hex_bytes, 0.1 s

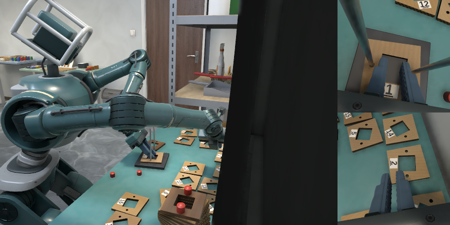R 197 412 856, 29 71 64, 94 -7 -35, 9. L -64 469 876, 62 77 -11, -18 0 -98, 20. Base. Camera 1281, 0 31 95, 100 -1 0

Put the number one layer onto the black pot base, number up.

80385788D7C282488EE9C800800800800800800C1F800800800
